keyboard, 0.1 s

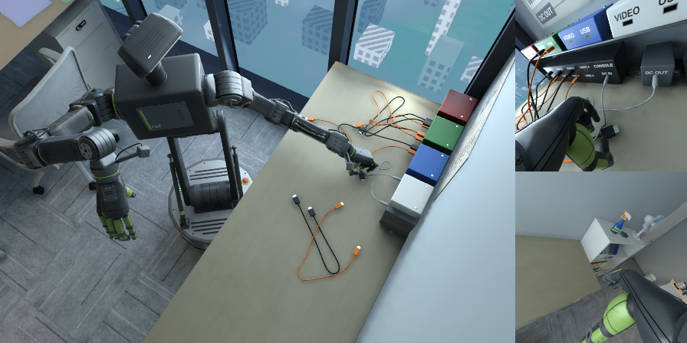R -413 1001 382, 0 100 0, 10 0 -99, 96, tips 15 -12 123, 21 106 124, 4 106 125, -13 107 122, -28 104 102. L 293 1506 723, 4 97 -22, -98 0 -20, 20, tips 17 -22 106, 17 -71 108, 6 -43 74, -10 -40 66, -22 -39 60. Base. Camera 1526, -7 89 44, 100 8 0

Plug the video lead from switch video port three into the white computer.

L> s1 x1 thumb 0 -1 0 index 0 1 0
